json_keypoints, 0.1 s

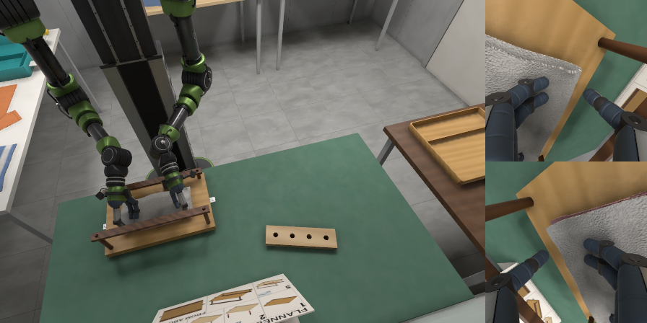R 493 -117 876, 45 0 -89, -85 31 -43, 46, tips 0 -32 145, 12 31 147, -12 31 147. L 493 76 876, 46 -1 -89, 85 30 43, 46, tips 0 32 145, 12 -31 147, -12 -31 146. Base. Camera 1003 210 1773, -58 12 -80, 26 97 -4
{"right": {"points": [439.0, -117.1, 983.4, 521.3, -127.2, 890.7, 465.7, -107.0, 862.3], "thumb": [0.0, -31.7, 145.3], "index": [11.5, 30.9, 147.0], "middle": [-11.5, 31.0, 146.6]}, "left": {"points": [438.4, 76.9, 982.6, 520.9, 86.2, 889.9, 465.2, 66.3, 861.6], "thumb": [0.0, 31.9, 145.3], "index": [11.5, -30.8, 146.8], "middle": [-11.5, -30.8, 146.4]}, "base": [0.0, 0.0, 0.000]}

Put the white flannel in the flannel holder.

{"right": {"points": [436.5, -117.1, 991.7, 518.7, -127.2, 898.9, 463.1, -107.0, 870.6], "thumb": [0.0, -32.1, 145.6], "index": [11.5, 31.6, 146.4], "middle": [-11.5, 30.9, 146.6]}, "left": {"points": [435.9, 76.9, 990.9, 518.7, 86.4, 898.4, 462.3, 66.2, 869.7], "thumb": [0.0, 31.8, 145.3], "index": [11.5, -31.9, 146.4], "middle": [-11.5, -30.6, 146.5]}}
